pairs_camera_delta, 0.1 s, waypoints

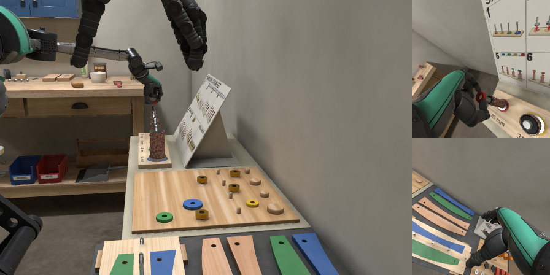R -73 -85 410, -1 96 27, 99 -2 12, 96, tips 15 -12 123, 21 106 124, 4 106 125, -13 107 122, -28 104 102. L -213 -134 1588, -2 95 30, -47 26 -85, 11, tips 17 -28 107, 17 -64 108, 6 -45 66, -10 -42 58, -21 -41 53. Base. Camera 445, 1 -96 -27

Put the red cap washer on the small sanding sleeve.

R: position x=+0 y=+0 z=+0 rotation rx=+0.0 ry=+0.0 rz=+0.0 thumb thumb_x=+0 thumb_y=+0 thumb_z=+0 | L: position x=+0 y=+8 z=+3 rotation rx=+0.6 ry=-0.1 rz=+0.3 grip=-11 thumb thumb_x=+0 thumb_y=-2 thumb_z=-2 index index_x=+1 index_y=+5 index_z=-2 middle middle_x=+0 middle_y=+0 middle_z=+0 ring ring_x=+0 ring_y=+0 ring_z=-1 little little_x=+0 little_y=-1 little_z=-1 | base forward=+0 left=+0 turn_left=+0.0
